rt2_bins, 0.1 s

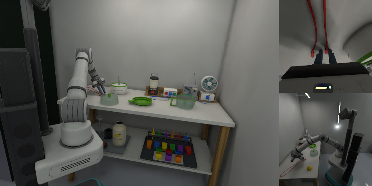R 410 508 21, 32 -41 -86, 95 22 25, 18. Base. Camera -101 -765 452, 55 78 -30, 83 -56 6

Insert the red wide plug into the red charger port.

0 130 128 128 128 127 128 212 128 128 128
